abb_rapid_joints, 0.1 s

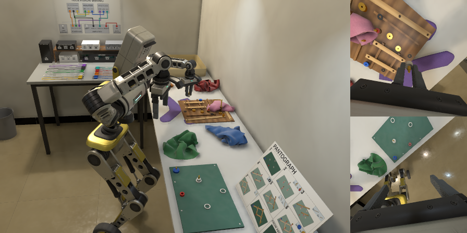R joints 158 49 -117 93 -46 115 -136, 331 -269 422, 0 0 -100, 0 -100 0, 110. L joints 78 104 -70 117 -84 96 152, 284 465 150, 1 0 -100, -67 -74 0, 19. Torso joints 334. Base. Camera 658 -1251 999, -22 83 -51, 96 29 5
T_ROB_R: MoveAbsJ [158.0,49.1,-116.8,93.3,-45.8,114.9,-136.3], vmax, fine, tool0;
T_ROB_R: g_MoveTo 110.0;
T_ROB_L: MoveAbsJ [78.2,103.7,-70.0,117.1,-83.7,96.0,152.1], vmax, fine, tool0;
T_ROB_L: g_MoveTo 18.7;
Set_torso [333.9];
Set_base [0.0,0.0,0.0];

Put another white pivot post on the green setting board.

T_ROB_L: MoveAbsJ [78.2,103.7,-70.1,117.0,-83.7,95.9,152.0], vmax, fine, tool0;
T_ROB_L: g_MoveTo 0.0;
Set_base [0.0,0.0,-0.1];
